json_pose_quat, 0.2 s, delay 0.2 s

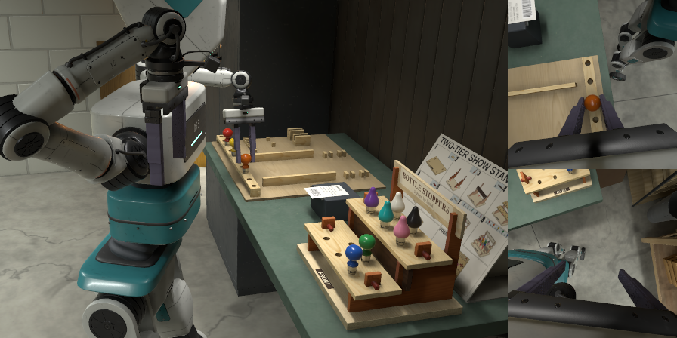R 179 -320 372, 0 0 -100, 0 -100 0, 128. L 188 467 89, 11 -24 -97, -91 -41 0, 36. Base. Camera 504 -1326 786, -15 92 -37, 99 17 2
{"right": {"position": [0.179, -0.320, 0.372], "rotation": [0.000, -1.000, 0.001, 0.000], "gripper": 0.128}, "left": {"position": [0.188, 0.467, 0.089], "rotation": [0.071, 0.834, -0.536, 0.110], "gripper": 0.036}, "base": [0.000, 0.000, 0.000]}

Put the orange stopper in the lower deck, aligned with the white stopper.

{"left": {"position": [0.189, 0.467, 0.111], "gripper": 0.026}}
